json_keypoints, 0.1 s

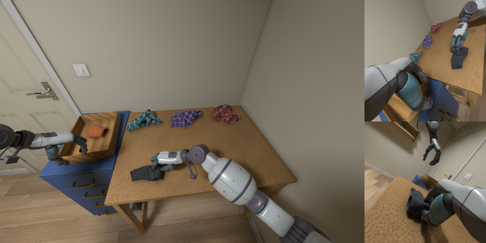R 565 73 829, 11 42 -90, 24 87 43, 8, tips 23 48 150, 30 77 154, 6 76 153. L 565 430 992, 0 0 -100, -77 64 0, 50, tips 22 -23 153, 30 -93 155, 6 -93 155. Base. Head -6 41. Camera 166 -9 1506, 75 -8 -66, -10 -99 0
{"right": {"points": [551.6, 22.9, 937.1, 562.0, 60.8, 822.8, 568.5, 85.0, 834.8], "thumb": [23.0, 48.5, 150.0], "index": [29.6, 77.3, 153.6], "middle": [6.4, 76.0, 153.2]}, "left": {"points": [565.3, 429.9, 1111.8, 538.4, 452.6, 991.9, 591.9, 407.9, 991.7], "thumb": [21.6, -22.9, 153.3], "index": [30.0, -93.0, 154.8], "middle": [5.7, -93.1, 154.5]}, "base": [0.0, 0.0, 0.000], "head": [-0.101, 0.720]}

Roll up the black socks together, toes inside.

{"right": {"points": [552.0, 26.1, 934.2, 563.2, 67.1, 821.5, 567.9, 84.5, 830.1], "thumb": [24.0, 63.5, 145.0], "index": [29.5, 62.5, 148.6], "middle": [6.3, 70.4, 151.0]}, "left": {"points": [565.7, 430.4, 1111.7, 538.7, 453.1, 991.8, 592.3, 408.2, 991.6], "thumb": [21.8, -22.6, 153.3], "index": [29.9, -93.0, 154.8], "middle": [5.8, -93.2, 154.5]}, "base": [0.0, -0.1, 0.000]}
